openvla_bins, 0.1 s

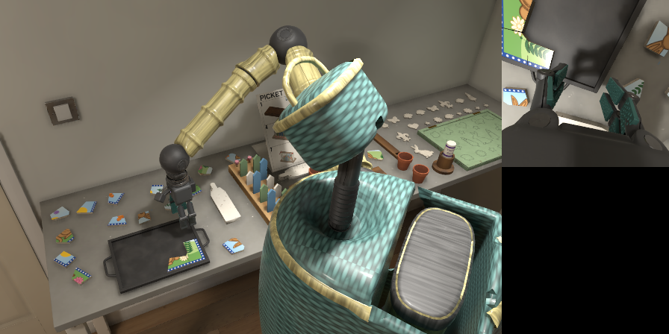R -219 156 1382, 1 78 63, -48 -55 68, 68. Base. Camera 1057, -1 -78 -63

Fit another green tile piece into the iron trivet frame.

129 115 143 127 124 127 156 128 128 128
